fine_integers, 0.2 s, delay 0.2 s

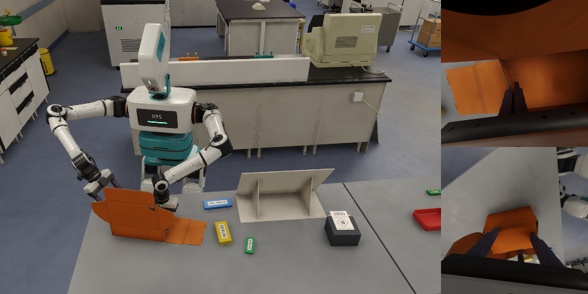R 488 -98 104, 4 52 -85, -93 32 16, 88. L 500 115 16, 1 0 -100, 1 -100 0, 3. Base. Camera 1526 520 1164, -83 -12 -55, -15 99 1
48759,-9825,10431,-15402,22655,6072,8831,49997,11513,1636,-31368,-163,-223,301,0,0,0

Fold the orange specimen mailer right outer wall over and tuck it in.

49461,-8227,8007,-15692,23304,1229,8854,49700,11479,602,-31435,-101,-47,0,-5,-13,-3
